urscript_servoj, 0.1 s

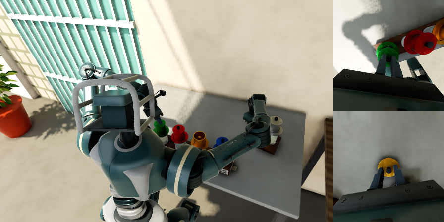R joints 92 39 -110 52 -77 76 -34, 595 -371 27, 1 -1 -100, 71 -70 1, 28. L joints 127 32 -102 130 -69 72 60, 311 61 204, 15 -10 -98, -55 -83 0, 14. Torso joints 326. Base. Camera -304 -409 964, 61 41 -67, 45 -88 -13
servoj([1.6067, 0.6771, -1.9243, 0.9118, -1.3496, 1.3234, -0.5892]) # right
rq_move(189) # right
servoj([2.2217, 0.5624, -1.7791, 2.2706, -1.2032, 1.2593, 1.0488]) # left
rq_move(222) # left
set_torso([0.326])
set_base([0.000, 0.000, 0.0000])

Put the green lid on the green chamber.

servoj([1.6062, 0.6766, -1.9238, 0.9074, -1.3490, 1.3243, -0.5929]) # right
rq_move(233) # right
servoj([2.2206, 0.5620, -1.7809, 2.2718, -1.2057, 1.2575, 1.0499]) # left
rq_move(187) # left
set_base([0.000, 0.000, -0.0001])
